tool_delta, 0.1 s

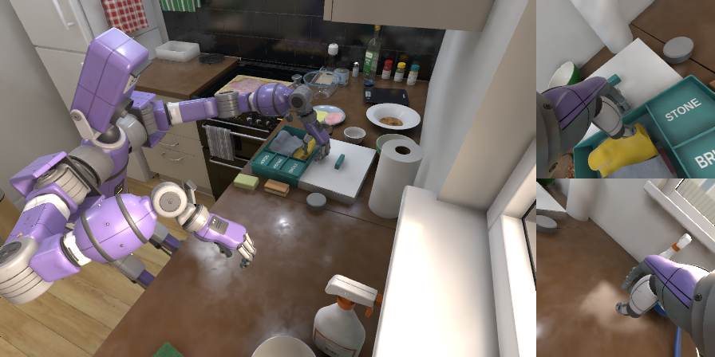R -104 621 432, 9 100 -2, 98 -9 -20, 28, tips 15 25 124, 21 69 125, 4 69 125, -13 69 121. L 135 696 920, -19 98 10, -85 -22 47, 33, tips 15 -22 125, 21 -70 126, 4 -71 126, -12 -72 122. Base. Camera 754, -3 66 75, 100 5 0

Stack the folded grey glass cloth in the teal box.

R500500500500500500501t500499500i500500500m500501500r500500500 L500512504499500500501t500501500m500499500r500500500 B500500500
